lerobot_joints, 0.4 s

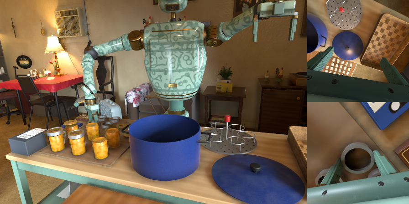R joints 51 78 -93 98 85 -55 -100, 310 -476 804, 0 -1 -100, -62 -78 0, 70. L joints 126 49 -109 61 154 -133 59, 522 435 1263, 0 0 -100, 0 100 0, 110. Torso joints 398. Base. Camera 1428 199 1282, -93 -24 -28, -23 97 -5
{"right_j1.pos": 51.2, "right_j2.pos": 78.4, "right_j3.pos": -92.7, "right_j4.pos": 97.7, "right_j5.pos": 85.4, "right_j6.pos": -55.1, "right_j7.pos": -99.7, "right_grip.pos": 64, "left_j1.pos": 126.3, "left_j2.pos": 48.7, "left_j3.pos": -108.8, "left_j4.pos": 60.7, "left_j5.pos": 154.1, "left_j6.pos": -132.8, "left_j7.pos": 59.5, "left_grip.pos": 100, "t1.pos": 397.8, "forward.pos": 0.0, "left.pos": 0.0, "turn_left.pos": 0.0}

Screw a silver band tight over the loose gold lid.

{"right_j1.pos": 55.2, "right_j2.pos": 83.1, "right_j3.pos": -89.5, "right_j4.pos": 103.8, "right_j5.pos": 90.5, "right_j6.pos": -63.4, "right_j7.pos": -103.1, "right_grip.pos": 53, "left_j1.pos": 126.2, "left_j2.pos": 48.7, "left_j3.pos": -108.8, "left_j4.pos": 60.6, "left_j5.pos": 154.1, "left_j6.pos": -132.8, "left_j7.pos": 59.4, "left_grip.pos": 100, "t1.pos": 397.9, "forward.pos": 0.0, "left.pos": 0.0, "turn_left.pos": 0.0}
